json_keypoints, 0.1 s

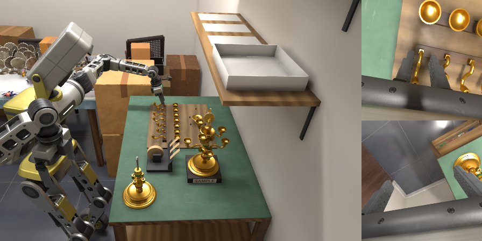R 280 -319 348, 0 0 -100, 0 100 0, 110. L 359 597 64, 28 7 -96, 25 -97 0, 28. Base. Camera 735 -818 966, -14 80 -58, 98 21 5
{"right": {"points": [279.6, -319.3, 467.7, 279.6, -384.3, 347.7, 279.6, -254.3, 347.7]}, "left": {"points": [325.4, 588.5, 179.0, 365.4, 573.8, 64.3, 353.2, 620.2, 64.1]}, "base": [0.0, 0.0, 0.000]}

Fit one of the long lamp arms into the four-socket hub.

{"right": {"points": [279.7, -319.4, 467.9, 279.7, -384.3, 347.9, 279.7, -254.3, 347.9]}, "left": {"points": [327.5, 589.3, 157.1, 367.2, 574.5, 42.3, 355.1, 620.9, 42.1]}}
